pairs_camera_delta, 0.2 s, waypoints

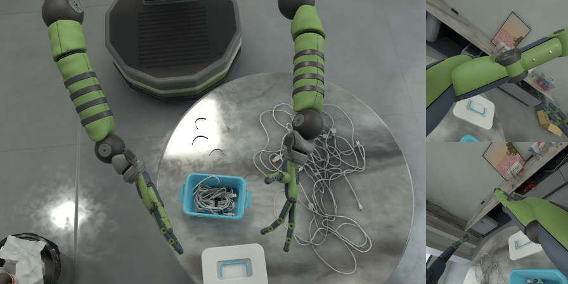R -53 150 1040, 98 14 16, -10 97 -22, 29, tips 63 122 85, 27 162 112, 4 170 124. L 102 164 1041, -82 52 25, -47 -85 25, 107, tips 144 -20 46, 23 -110 144, 5 -174 118. Camera 1777, -3 -36 -93

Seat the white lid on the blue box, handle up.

R: position x=+1 y=+13 z=+32 rotation rx=+0.0 ry=+0.0 rz=+0.1 grip=+1 thumb thumb_x=+0 thumb_y=+0 thumb_z=-1 index index_x=+0 index_y=+0 index_z=+0 middle middle_x=+0 middle_y=+4 middle_z=-6 | L: position x=+1 y=+12 z=+32 rotation rx=+0.0 ry=-0.4 rz=+0.1 grip=-1 thumb thumb_x=+0 thumb_y=+0 thumb_z=+0 index index_x=+0 index_y=+0 index_z=+0 middle middle_x=+0 middle_y=+0 middle_z=+0
